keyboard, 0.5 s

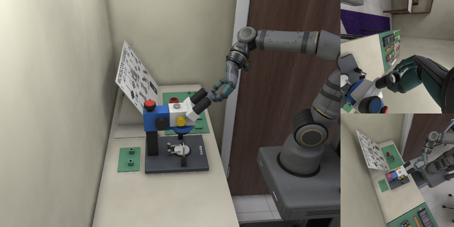R 136 498 828, -70 71 -6, 8 0 -100, 31, tips 12 17 104, 20 60 105, 5 61 105. Base. Camera 1597, -1 57 82, 100 2 0

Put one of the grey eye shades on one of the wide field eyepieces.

> a3 f4 s1 j1 x15
